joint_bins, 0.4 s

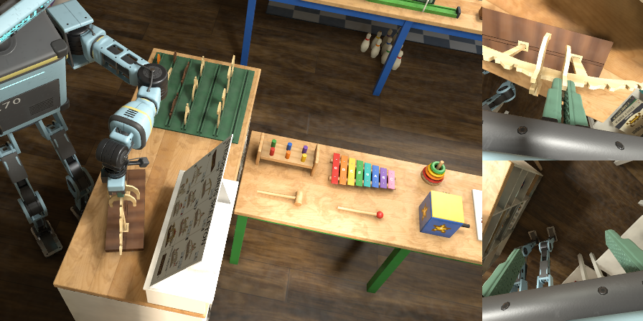R joints -3 131 33 104 127 -84 33, 433 -345 374, 0 0 -100, 0 -100 0, 110. L joints 111 22 -87 80 89 -93 117, 553 101 201, 0 1 -100, 85 -53 0, 5. Torso joints 455. Base. Camera 1369 -210 1567, -41 42 -81, 61 79 9

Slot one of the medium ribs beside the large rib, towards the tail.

128 128 128 128 128 128 128 255 128 128 128 129 128 128 127 51 128 128 128 128
